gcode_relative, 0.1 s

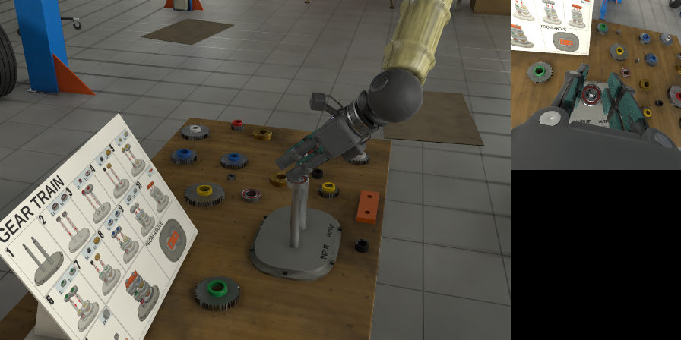R 775 -49 206, 63 -34 -70, -48 -88 -1, 35. Base. Camera 885 859 688, -3 -88 -48, -100 3 1

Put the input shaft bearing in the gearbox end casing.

G91 G1 X0.0 Y0.0 Z0.0 A0.0 B0.0 C0.0 S27.0
